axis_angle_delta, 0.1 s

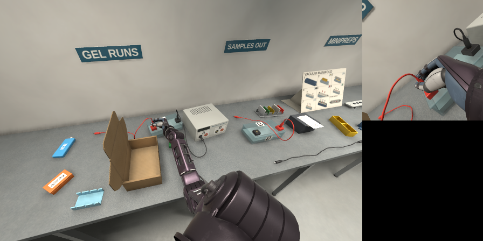R 593 -400 115, 91 39 -17, 38 -92 -6, 8, tips 13 26 105, 20 45 106, 5 49 106, -9 33 55, -18 33 50. Base. Head -50 40. Camera 105 -68 612, 49 -58 -65, -77 -64 0

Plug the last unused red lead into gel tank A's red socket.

position: 0.0 0.0 0.0; gripper: 0.0; thumb: 0.2 2.1 -0.8; index: -0.2 -0.8 -0.4; middle: -0.1 -1.0 -0.5; ring: 0.0 0.1 -0.2; little: 0.0 0.0 -0.2
base: 0.0 0.0 0.0
